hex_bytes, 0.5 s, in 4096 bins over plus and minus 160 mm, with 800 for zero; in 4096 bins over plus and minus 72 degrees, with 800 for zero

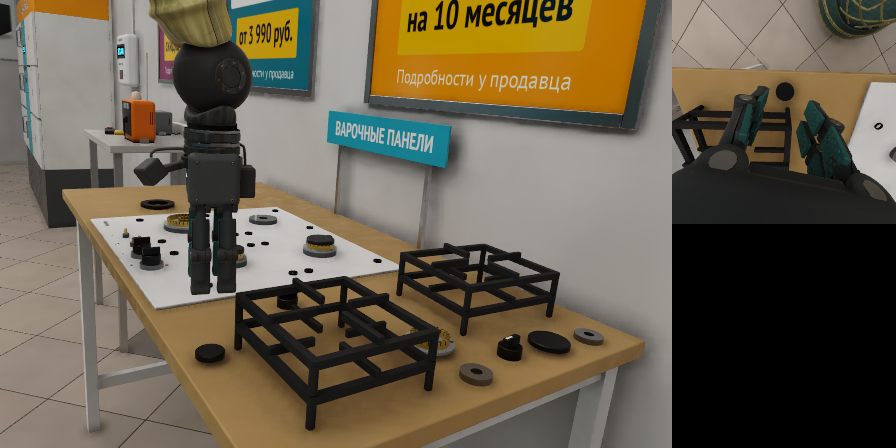R -138 224 614, 0 100 1, -31 0 95, 49. Base. Camera 344, 2 24 97, 100 -7 0

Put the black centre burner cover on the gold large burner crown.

8018099498008008008FF800800800
